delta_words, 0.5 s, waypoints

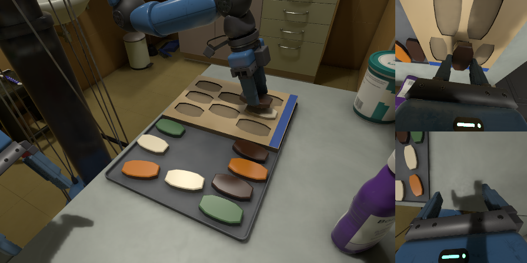R -250 308 185, 45 89 -12, -28 1 -96, 94. L 128 345 512, 29 95 -15, 54 -3 84, 43. Base. Camera 417, -4 67 74, 100 6 0

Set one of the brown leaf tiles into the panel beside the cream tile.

R right 0 L right 42 down 11 away 42 tipaway 1 ccw 1 close 11 B500500500
